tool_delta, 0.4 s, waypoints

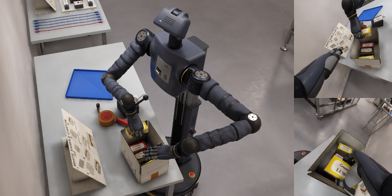R -21 1429 1155, -2 96 28, 46 25 -85, 51, tips 15 13 124, 21 79 125, 4 79 125, -13 78 121, -27 75 110. L 115 1307 868, 0 100 0, 92 0 -40, 30, tips 55 -104 74, 27 -144 97, 4 -153 102, -17 -144 98, -40 -122 85. Base. Camera 1648, 1 71 70, 100 -2 0

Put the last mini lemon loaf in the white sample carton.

R491521579500500500485t499515498i501491499m500494499r500497500l500499500 L500500500t501499500i500500500m500500500l500500500 B500500500
